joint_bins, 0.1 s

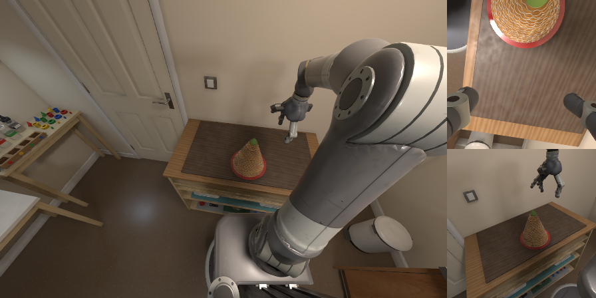R joints 27 10 11 107 -21 72 -36, 524 -136 355, 4 1 -100, 100 1 4, 96, tips 0 -60 176, 30 124 157, 0 59 178, -30 125 157. Torso joints 860. Base. Camera 15 156 872, 61 0 -79, 0 -100 0

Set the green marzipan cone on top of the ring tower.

129 128 127 127 128 128 126 160 128 128 128 128 128 128 128 128 128 128 128 128 128 128 128 128
